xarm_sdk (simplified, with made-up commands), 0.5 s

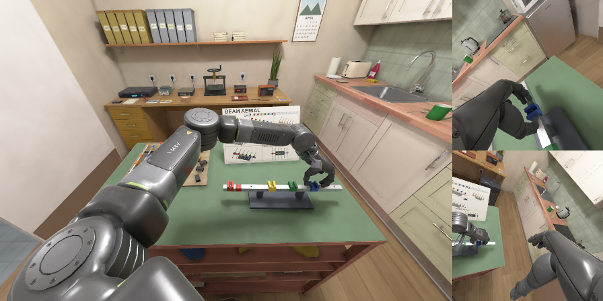R 445 -131 519, 0 0 -100, 100 0 0, 96, tips 15 -12 123, 21 106 124, 4 106 125, -13 107 122, -28 104 102. L 578 30 99, 0 0 -100, -58 81 0, 44, tips 15 -17 124, 24 -76 125, 6 -76 125, -10 -40 65, -22 -40 58. Base. Head 38 36. Camera 77 54 552, 62 50 -61, 62 -79 -2
right.set_servo_cartesian([444.6, -131.0, 519.3, 179.9, 0.0, 90.1])
right.set_gripper_position(850)
right.move_thumb(14.9, -12.0, 123.1)
right.move_index(21.1, 105.6, 124.2)
right.move_middle(3.9, 106.3, 125.3)
right.move_ring(-12.5, 106.7, 121.6)
right.move_little(-28.2, 104.3, 102.2)
left.set_servo_cartesian([578.4, 29.5, 98.8, -179.9, -0.3, -144.3])
left.set_gripper_position(387)
left.move_thumb(15.3, -17.4, 124.3)
left.move_index(23.8, -75.9, 125.3)
left.move_middle(6.4, -76.3, 125.0)
left.move_ring(-10.0, -40.1, 65.4)
left.move_little(-21.8, -39.5, 57.8)
base.move(0.0, 0.0, 0.0)
head.move(38.1, 36.1)

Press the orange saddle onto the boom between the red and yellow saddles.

right.set_servo_cartesian([444.5, -131.5, 519.3, 179.9, 0.1, 90.1])
left.set_servo_cartesian([564.7, 96.4, 139.0, -179.9, -0.2, -133.9])
left.set_gripper_position(391)
left.move_thumb(15.4, -17.4, 124.3)
left.move_index(23.8, -76.2, 125.6)
left.move_middle(6.8, -76.4, 125.0)
left.move_ring(-10.0, -40.2, 65.5)
left.move_little(-21.4, -38.7, 59.6)
base.move(0.1, 0.0, 0.0)
